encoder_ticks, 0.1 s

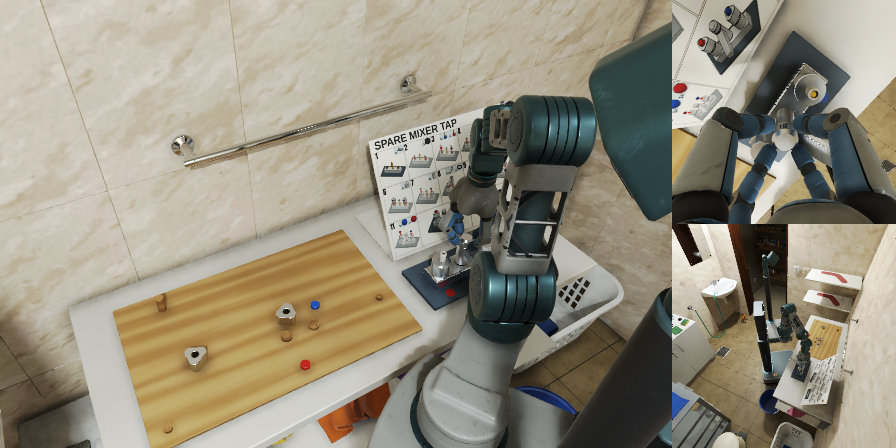R joints 91 -27 3 128 0 49 158, 181 -429 125, 0 0 -100, -73 68 0, 35, tips 0 -27 157, 28 0 158, 0 27 158, -26 0 157. Torso joints 595. Base. Camera 55 463 916, 34 -66 -67, -88 -47 2
3086,1745,2084,3499,2049,2609,3851,35,0,-27,157,28,0,158,0,27,158,-26,0,157,595,0,0,2048

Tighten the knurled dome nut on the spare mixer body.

3086,1745,2084,3499,2049,2609,3849,42,0,-30,157,31,0,158,0,31,157,-31,0,157,595,0,0,2048
